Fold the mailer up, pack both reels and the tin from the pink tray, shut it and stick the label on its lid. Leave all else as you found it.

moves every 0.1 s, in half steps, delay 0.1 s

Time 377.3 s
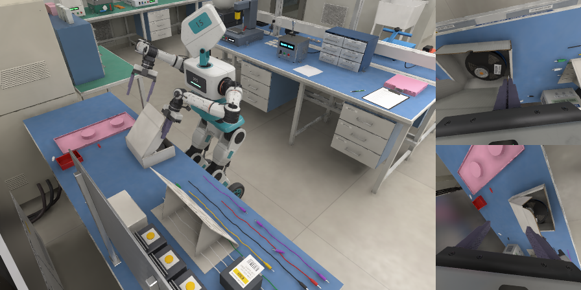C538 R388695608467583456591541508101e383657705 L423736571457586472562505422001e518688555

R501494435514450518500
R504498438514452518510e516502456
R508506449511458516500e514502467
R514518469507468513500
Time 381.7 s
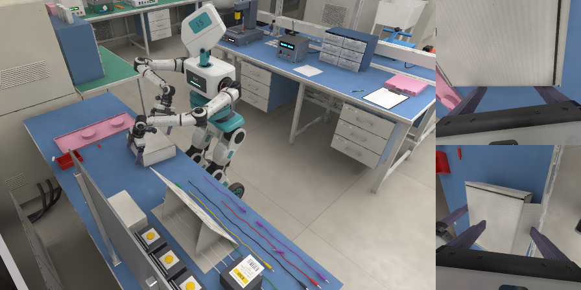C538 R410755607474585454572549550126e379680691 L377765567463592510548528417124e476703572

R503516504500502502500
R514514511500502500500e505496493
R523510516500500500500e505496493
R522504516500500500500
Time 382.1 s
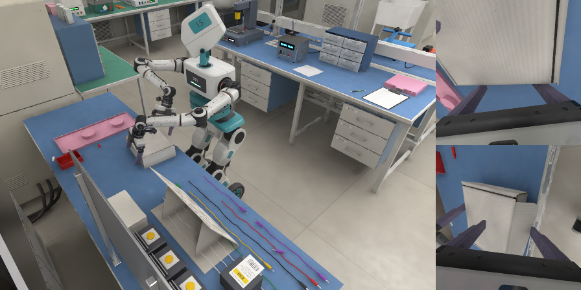C538 R413757609475586455573547550126e379680690 L377765567463592510548529417124e476703572

R514504511
R505500503500500500500
hold
hold
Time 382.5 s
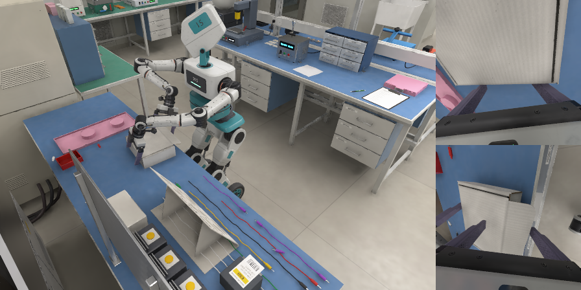C538 R415758610475586456573547550126e379680690 L377765567463592510548529417124e476703572

hold
R497498496505498493500 L502500498
R495498495509498486500 L504500497500498500500
R493498495511500484500
R493498495509500484500
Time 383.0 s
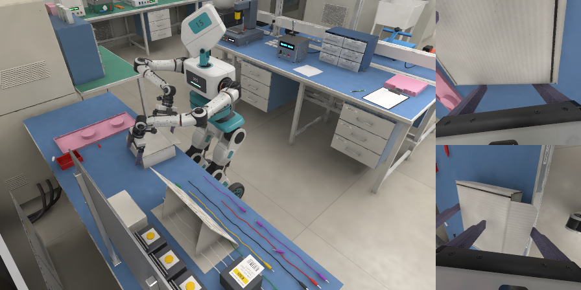C538 R415757610480589459575541552126e378681691 L378765567463592510548529417124e477703572

R493498495503498495500
R490496492495500507500
R486490489492500512500
R481482487 L500502502
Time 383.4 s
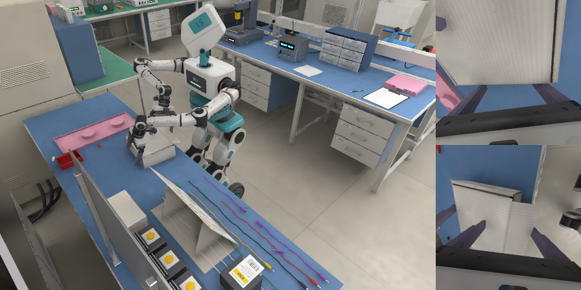C538 R414757609484591462576536554127e378681692 L378765566463592510548528417124e477703572

R477474484498502500500
R471468479501502496500
R464470474505502493500
R460476471506502491500
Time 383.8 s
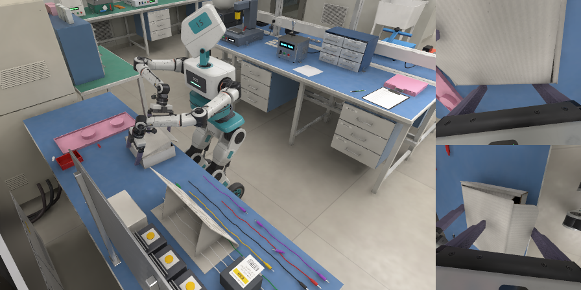C538 R409752606485591462576535554127e378679693 L377765566463592510549528417124e477703572

R455486468509502486500e503500493
R453494468511502484500
R462496475508502488500
R476500482506500491500
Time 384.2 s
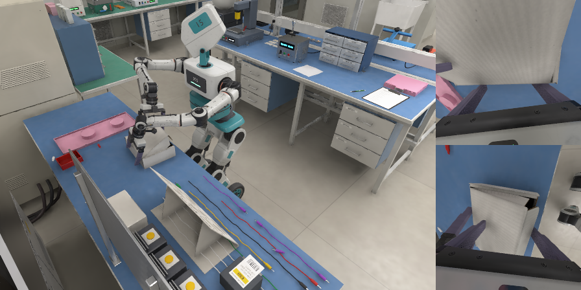C538 R401749600495595469580523556127e378680691 L377764566463592510549528417124e477702572

R486498491
hold
hold
R497506496500500498500
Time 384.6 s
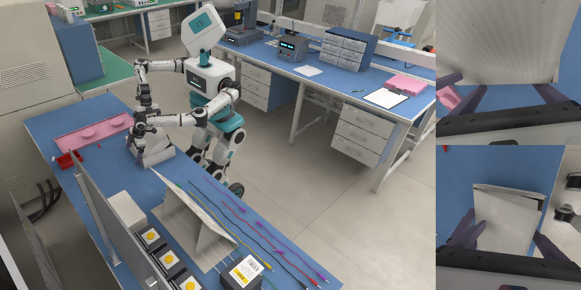C538 R398749598499596472580517557127e379682690 L377765566463592510549529418124e477702572

R497512496501500496500
R498514498503500495500
R500516498507500493497
R502520502508500490509
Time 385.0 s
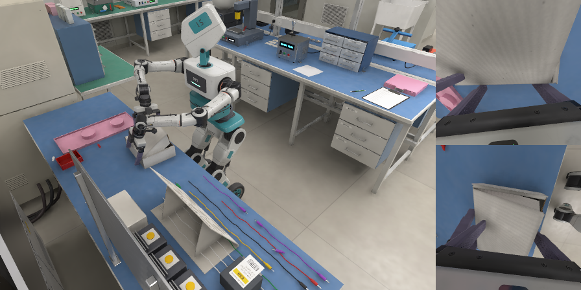C538 R398749598501596473580515557127e379683689 L377764566463592510549529418124e477703572

R505522503509500486500
R510526508511500486500
R514524511
R517502513500500500500
